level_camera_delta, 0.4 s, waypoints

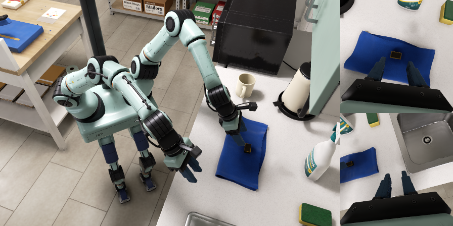R 71 795 406, 48 85 -23, -43 0 -90, 30. L 269 877 607, 49 86 -14, -26 0 -97, 57. Camera 971, -1 77 64, 100 1 0

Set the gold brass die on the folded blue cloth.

R500500500 L439439517500500500500
